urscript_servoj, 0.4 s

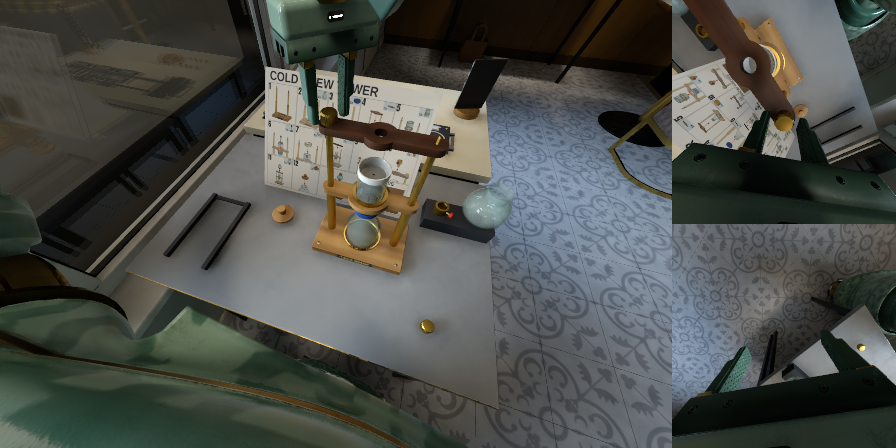R joints 145 71 -119 99 -118 122 -80, 477 -432 277, -1 -1 -100, -90 44 1, 98. L joints 146 35 -113 104 157 -104 -37, 477 157 331, 0 0 -100, -76 65 0, 38. Torso joints 211. Base. Head 22 57. Camera 189 27 510, 51 21 -84, 38 -92 0
servoj([2.5364, 1.2411, -2.0829, 1.7331, -2.0659, 2.1372, -1.4014]) # right
rq_move(29) # right
servoj([2.5561, 0.6108, -1.9648, 1.8147, 2.7337, -1.8206, -0.6474]) # left
rq_move(168) # left
set_torso([0.211])
set_base([0.000, 0.000, 0.0000])
set_head([0.3918, 0.9879])

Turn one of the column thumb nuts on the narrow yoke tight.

servoj([2.5372, 1.2423, -2.0830, 1.7341, -2.0663, 2.1378, -1.4017]) # right
servoj([2.6035, 0.5961, -2.0231, 1.8177, 2.7415, -1.7698, 0.1579]) # left
set_base([0.000, 0.000, 0.0003])
